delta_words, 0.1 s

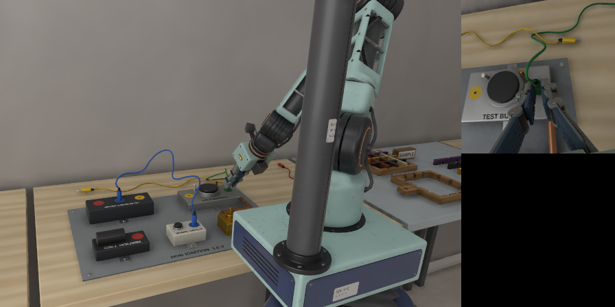R 30 461 1126, -36 77 53, 81 -2 59, 11. Base. Camera 524, 2 31 95, 100 -6 0

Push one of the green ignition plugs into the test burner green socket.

R right 1 down 7 tipnear 1 close 11 B500500500
